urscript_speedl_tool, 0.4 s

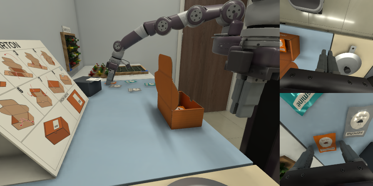R -197 242 923, -34 94 -1, -1 -1 -100, 78. L 206 137 274, -7 100 -2, 15 -1 -99, 6. Base. Camera 258, -1 34 94, 100 2 0

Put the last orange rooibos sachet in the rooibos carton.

speedl(in_tool([-0.001, 0.000, -0.001, 0.00, -0.01, 0.00]), a=5) # right
rq_move(139) # right
speedl(in_tool([0.000, 0.000, 0.000, 0.00, 0.00, 0.00]), a=5) # left
rq_move(233) # left
set_base([0.000, 0.000, 0.000])
